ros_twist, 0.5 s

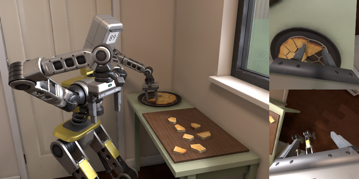R 357 -345 317, 0 0 -100, -13 -99 0, 110. L 131 541 46, 11 8 -99, -97 -19 -12, 55. Base. Camera 815 -972 650, -46 84 -31, 88 48 -2

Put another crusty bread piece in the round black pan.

right_twist: {linear: {x: 0.000, y: 0.000, z: 0.000}, angular: {x: 0.00, y: 0.00, z: 0.00}}
right_gripper: {position: 0.110}
left_twist: {linear: {x: -0.007, y: 0.002, z: -0.013}, angular: {x: 0.00, y: 0.00, z: 0.01}}
left_gripper: {position: 0.053}
cmd_vel: {linear: {x: 0.000, y: 0.000}, angular: {z: 0.000}}
